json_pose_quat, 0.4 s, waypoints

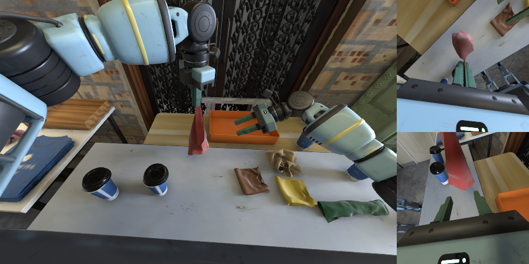R 557 -137 268, 0 84 -54, 100 0 0, 50. L 543 33 386, 0 1 -100, -79 -61 -1, 2. Base. Head 3 45. Camera 161 4 629, 71 4 -71, 5 -100 0
{"right": {"position": [0.557, -0.137, 0.268], "rotation": [0.338, -0.622, -0.621, -0.337], "gripper": 0.050}, "left": {"position": [0.543, 0.033, 0.386], "rotation": [0.005, -0.898, 0.439, 0.002], "gripper": 0.002}, "base": [0.000, 0.000, 0.000], "head": [0.054, 0.786]}

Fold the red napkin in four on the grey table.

{"right": {"rotation": [0.338, -0.622, -0.621, -0.336]}, "left": {"position": [0.538, 0.033, 0.387], "rotation": [0.001, -0.953, 0.303, 0.000], "gripper": 0.005}}
